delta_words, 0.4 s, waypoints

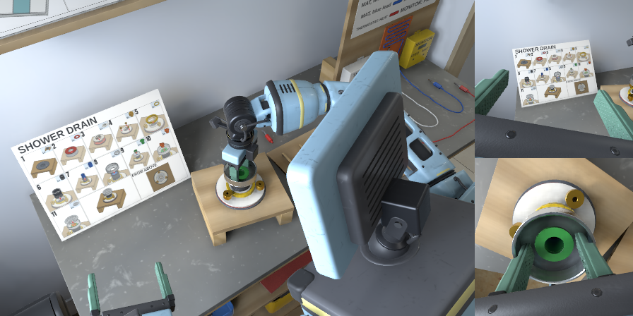R -1 904 732, 0 100 0, 47 0 89, 54. L -211 730 343, -36 7 93, 90 29 33, 110. Base. Camera 1910, -1 76 65, 100 1 0

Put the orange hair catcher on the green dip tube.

R right 20 up 50 away 10 close 32 L right 0 B500500500
